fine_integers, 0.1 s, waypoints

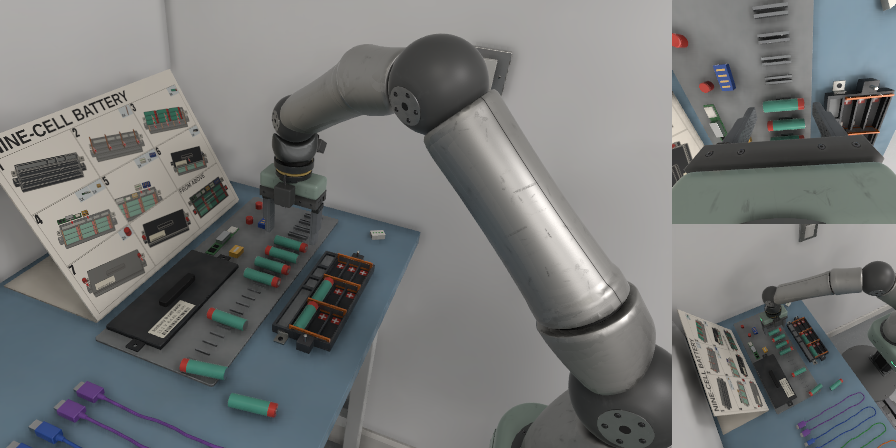R 562 -266 845, 0 0 -100, -100 1 0, 81. Camera 229 459 1379, 27 -80 -54, -93 -37 8
56215,-26568,84473,-22146,22265,-76,8085

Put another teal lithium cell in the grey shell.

56236,-26664,83473,-22224,22215,55,8086
